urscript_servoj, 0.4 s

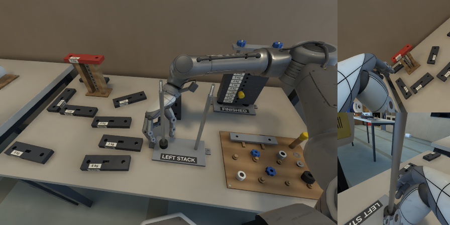R joints 76 53 -72 119 128 -61 -22, 417 -49 69, -48 -8 -87, -18 98 1, 46, tips 13 20 134, 26 82 136, 7 82 135, -11 43 71. L joints 70 101 -34 113 111 -78 14, 533 421 373, 0 0 -100, -91 42 0, 104, tips 9 10 133, 25 -112 135, 7 -113 135, -11 -113 131. Torso joints 563. Base. Head -11 47. Camera 133 -14 501, 67 -13 -73, -19 -98 0
servoj([1.3334, 0.9320, -1.2576, 2.0744, 2.2405, -1.0698, -0.3896]) # right
rq_move(142) # right
set_thumb([0.013, 0.020, 0.134]) # right
set_index([0.026, 0.082, 0.136]) # right
set_middle([0.007, 0.082, 0.135]) # right
set_ring([-0.011, 0.043, 0.071]) # right
servoj([1.2220, 1.7650, -0.5880, 1.9654, 1.9315, -1.3573, 0.2377]) # left
rq_move(0) # left
set_thumb([0.009, 0.010, 0.133]) # left
set_index([0.025, -0.112, 0.135]) # left
set_middle([0.007, -0.113, 0.135]) # left
set_ring([-0.011, -0.113, 0.131]) # left
set_torso([0.563])
set_base([0.000, 0.000, 0.0000])
set_head([-0.1916, 0.8216])

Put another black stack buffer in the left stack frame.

servoj([1.4728, 1.0721, -1.1767, 2.1670, 2.3358, -1.0041, -0.1709]) # right
rq_move(143) # right
set_thumb([0.014, 0.020, 0.134]) # right
set_index([0.026, 0.081, 0.136]) # right
servoj([1.2291, 1.7604, -0.5857, 1.9598, 1.9314, -1.3675, 0.2388]) # left
set_torso([0.560])
